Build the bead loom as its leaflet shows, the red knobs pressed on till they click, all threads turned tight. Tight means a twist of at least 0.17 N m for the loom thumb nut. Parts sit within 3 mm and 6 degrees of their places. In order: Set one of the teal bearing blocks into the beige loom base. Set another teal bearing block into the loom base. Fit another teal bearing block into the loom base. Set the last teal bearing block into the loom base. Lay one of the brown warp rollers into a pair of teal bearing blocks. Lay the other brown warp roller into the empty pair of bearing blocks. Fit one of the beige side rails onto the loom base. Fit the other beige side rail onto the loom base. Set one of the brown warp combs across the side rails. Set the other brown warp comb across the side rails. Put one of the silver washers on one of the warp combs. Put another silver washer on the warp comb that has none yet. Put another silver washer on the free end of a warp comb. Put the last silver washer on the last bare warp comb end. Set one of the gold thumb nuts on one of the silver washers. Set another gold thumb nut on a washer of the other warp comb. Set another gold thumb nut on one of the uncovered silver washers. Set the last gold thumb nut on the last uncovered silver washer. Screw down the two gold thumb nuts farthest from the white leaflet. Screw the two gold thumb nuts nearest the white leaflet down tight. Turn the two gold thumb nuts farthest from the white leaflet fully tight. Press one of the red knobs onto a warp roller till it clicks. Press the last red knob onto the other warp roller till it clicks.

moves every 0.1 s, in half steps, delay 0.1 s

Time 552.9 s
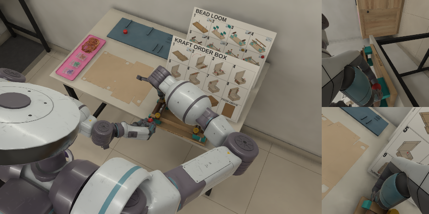C558 R488806453491597477542525587000t522554651i524572655m509555593e553738351 L471801416538548579410501543007t524461653i524424654m509444579e327741432

R488506477t499473505 L510500527
R485506476t499471505 L511500530
Rt498473504
Rt498471504 L507502526502498499500
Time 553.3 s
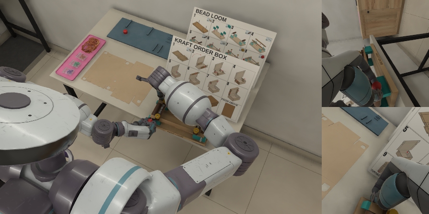C558 R488805452491597477542525587000t522551652i524571655m509555593e553738350 L472801417538548579410501543006t524461653i524425654m509444579e328740432

Rt498470504
Rt498469504
Rt498468504
R492510484t498467504 L508502523
R494510489t498467504 L505502518
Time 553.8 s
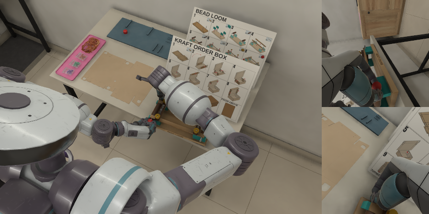C558 R488805452490597476542526587000t522550652i524571655m509555593e553738351 L472801417539548578410501544006t524461653i524425654m509444579e327740432

R495510496t498467503e504500498 L503502514
R496510497t497469502 L500502509
R497508499 L498502505
R500506500t497477502 L498500505
